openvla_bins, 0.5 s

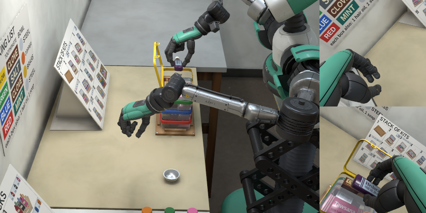R 67 -155 1789, -16 89 42, -99 -14 -8, 24, tips 15 28 124, 24 67 125, 6 68 125, -10 43 56, -22 42 51. L -76 77 1506, -10 81 57, 95 26 -20, 10, tips 15 -34 125, 24 -59 126, 6 -59 125, -9 -40 66, -21 -39 60. Base. Camera 1075, 1 -84 -54

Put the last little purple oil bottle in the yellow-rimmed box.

125 157 125 128 128 129 26 128 128 128 128 128 128 128 128 128 128 128 128 128 128 128 128 128 128 128 128 128 26 128 128 128 128 128 128 128 128 128 128 128 128 128 128 128 128 128 128
